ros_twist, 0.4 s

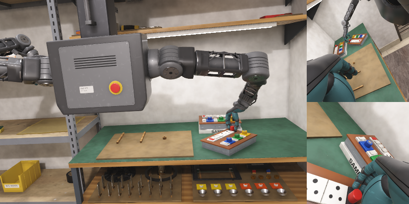R 478 -549 69, -2 0 -100, 87 50 -2, 30, tips 15 24 125, 24 70 125, 6 69 125, -10 40 66. L 261 381 419, 2 1 -100, -18 98 0, 96, tips 15 12 123, 21 -106 124, 4 -106 125, -13 -107 122. Base. Camera -923 -302 538, 97 13 -21, 12 -99 -8

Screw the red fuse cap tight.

right_twist: {linear: {x: 0.005, y: 0.002, z: 0.001}, angular: {x: 0.00, y: 0.00, z: 1.73}}
right_gripper: {position: 0.030}
right_thumb: {thumb_x: 0.000, thumb_y: 0.000, thumb_z: 0.000}
right_index: {index_x: 0.000, index_y: 0.000, index_z: 0.000}
right_middle: {middle_x: 0.000, middle_y: 0.000, middle_z: 0.000}
right_ring: {ring_x: 0.000, ring_y: 0.000, ring_z: 0.000}
left_twist: {linear: {x: 0.000, y: 0.000, z: 0.000}, angular: {x: 0.00, y: 0.00, z: 0.00}}
left_gripper: {position: 0.096}
left_thumb: {thumb_x: 0.000, thumb_y: 0.000, thumb_z: 0.000}
left_index: {index_x: 0.000, index_y: 0.000, index_z: 0.000}
left_middle: {middle_x: 0.000, middle_y: 0.000, middle_z: 0.000}
left_ring: {ring_x: 0.000, ring_y: 0.000, ring_z: 0.000}
cmd_vel: {linear: {x: 0.000, y: 0.000}, angular: {z: 0.000}}
